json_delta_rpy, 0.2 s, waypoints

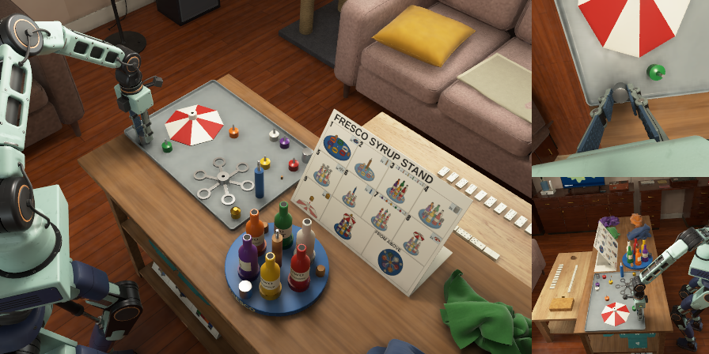R 297 508 42, 0 0 -100, 58 -81 0, 30. Base. Camera 376 -715 1184, 16 63 -76, 97 -26 -1

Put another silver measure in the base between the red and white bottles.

{"arm": {"position": {"x": 1.4, "y": -2.4, "z": 24.0}, "grip": 0.00}}
